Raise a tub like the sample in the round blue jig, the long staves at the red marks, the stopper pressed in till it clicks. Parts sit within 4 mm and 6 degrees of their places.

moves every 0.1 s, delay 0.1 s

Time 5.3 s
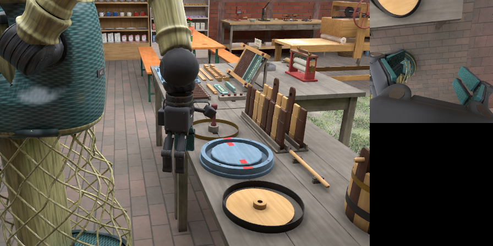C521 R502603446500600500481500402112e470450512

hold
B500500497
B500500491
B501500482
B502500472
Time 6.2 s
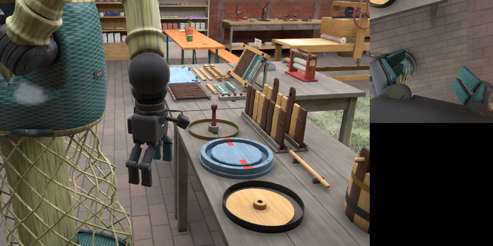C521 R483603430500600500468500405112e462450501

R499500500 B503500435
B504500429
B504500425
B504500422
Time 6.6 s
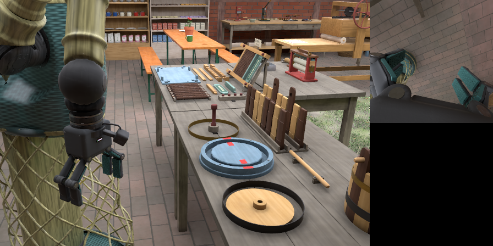C521 R452603411500600500449500414112e447449486

R499499500 B504500421
B504500419
B504500419
B504500421
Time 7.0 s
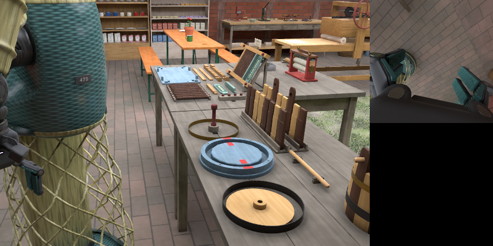C521 R411603398500600500430500429112e424449471

B504500423
B504500426
B504500430
R501500500 B503500436
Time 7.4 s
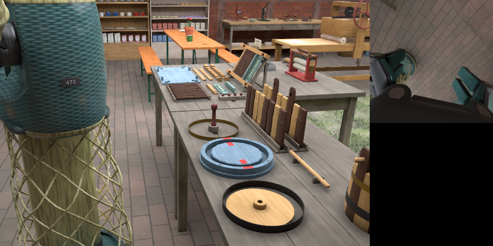C521 R370603394500600500415500447112e400449463

B503500442
B503500449
R502499501 B502500457
B502500465
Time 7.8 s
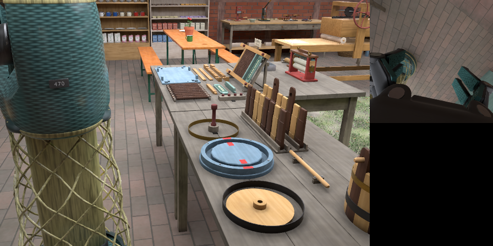C521 R341603398500600500407500462112e380449460

B502500474
R501500500 B501500483
R502500499
B496500501
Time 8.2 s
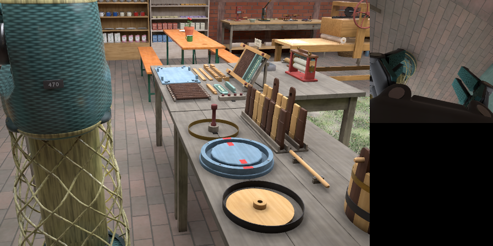C521 R329603401500600500405500469112e371449460

B489500508
B480500515
B471499522
R501499502 B462499528
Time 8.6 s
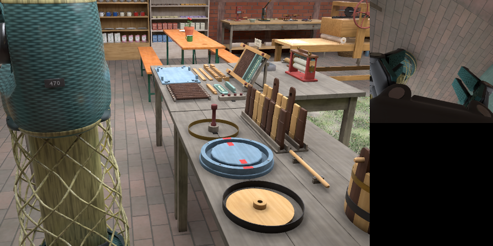C521 R332603405500600500406500466112e372450465

B455498532
B448498536
R500499501 B442498539
B438497542
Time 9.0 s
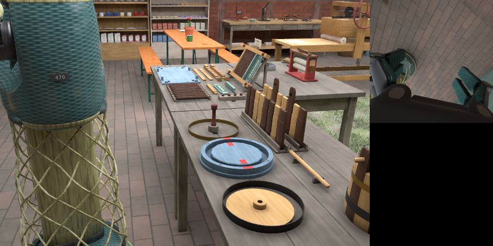C521 R342603420500600500410500457112e376450482

B435497545
B432497544
B431497545
R499499501 B431497545
